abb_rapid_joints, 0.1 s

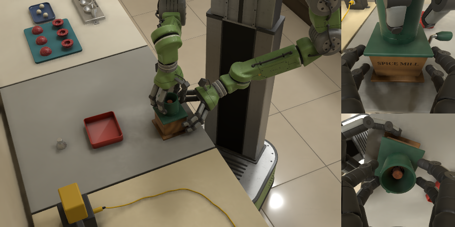R joints -27 -30 59 86 115 154 158, 368 -54 940, 0 0 -100, 96 -28 0, 64, tips 18 -40 147, 18 40 147, -18 40 147, -18 -40 147. L joints -54 -41 12 100 93 20 -8, 341 -35 862, 76 -55 -34, -58 -81 0, 106, tips 18 61 146, 18 -61 147, -18 -61 147, -18 61 147. Torso joints 785. Base. Camera 1300 529 2002, -60 -37 -71, -50 87 -4
T_ROB_R: MoveAbsJ [-26.7,-29.9,58.7,86.1,115.0,153.5,158.3], vmax, fine, tool0;
T_ROB_R: g_MoveTo 63.6;
T_ROB_R: Set_thumb [18.4,-39.7,146.8];
T_ROB_R: Set_index [18.4,39.9,146.7];
T_ROB_R: Set_middle [-18.4,39.9,146.7];
T_ROB_R: Set_ring [-18.4,-39.9,146.6];
T_ROB_L: MoveAbsJ [-54.1,-41.2,12.3,100.5,93.3,20.2,-7.5], vmax, fine, tool0;
T_ROB_L: g_MoveTo 105.7;
T_ROB_L: Set_thumb [18.4,60.9,146.5];
T_ROB_L: Set_index [18.4,-60.8,146.7];
T_ROB_L: Set_middle [-18.4,-60.8,146.7];
T_ROB_L: Set_ring [-18.4,60.8,146.7];
Set_torso [784.9];
Set_base [0.0,0.0,0.0];

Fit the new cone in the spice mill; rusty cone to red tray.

T_ROB_R: g_MoveTo 63.9;
T_ROB_R: Set_thumb [18.4,-40.0,147.1];
T_ROB_R: Set_index [18.4,39.5,146.9];
T_ROB_R: Set_middle [-18.4,40.5,146.9];
T_ROB_R: Set_ring [-18.4,-39.5,146.9];
T_ROB_L: MoveAbsJ [-53.1,-41.5,12.6,100.5,94.1,18.6,-8.0], vmax, fine, tool0;
T_ROB_L: g_MoveTo 106.4;
T_ROB_L: Set_thumb [18.4,61.3,146.4];
T_ROB_L: Set_index [18.4,-61.2,146.6];
T_ROB_L: Set_middle [-18.4,-61.2,146.6];
T_ROB_L: Set_ring [-18.4,61.2,146.6];
